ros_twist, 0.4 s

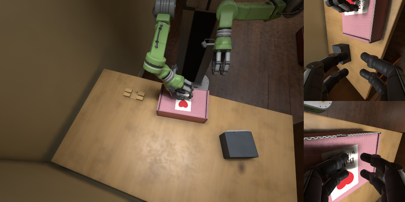R 447 8 898, -2 62 -78, -12 78 62, 21, tips 19 -18 146, 18 19 146, -18 19 147, -18 -20 146. L 333 125 978, 73 19 -66, -66 -7 -75, 22, tips 18 19 147, 18 -19 147, -18 -19 147, -18 19 146. Base. Camera 821 -8 1561, -39 -19 -90, -31 95 -6

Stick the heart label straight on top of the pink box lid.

right_twist: {linear: {x: 0.000, y: -0.001, z: -0.003}, angular: {x: 0.00, y: 0.00, z: 0.00}}
right_gripper: {position: 0.023}
right_thumb: {thumb_x: 0.000, thumb_y: 0.000, thumb_z: 0.000}
right_index: {index_x: 0.000, index_y: 0.000, index_z: 0.000}
right_middle: {middle_x: 0.000, middle_y: 0.000, middle_z: 0.000}
right_ring: {ring_x: 0.000, ring_y: 0.000, ring_z: 0.000}
left_twist: {linear: {x: 0.000, y: 0.000, z: 0.000}, angular: {x: 0.00, y: 0.00, z: 0.00}}
left_gripper: {position: 0.022}
left_thumb: {thumb_x: 0.000, thumb_y: 0.000, thumb_z: 0.000}
left_index: {index_x: 0.000, index_y: 0.000, index_z: 0.000}
left_middle: {middle_x: 0.000, middle_y: 0.000, middle_z: 0.000}
left_ring: {ring_x: 0.000, ring_y: 0.000, ring_z: 0.000}
cmd_vel: {linear: {x: 0.000, y: 0.000}, angular: {z: 0.000}}
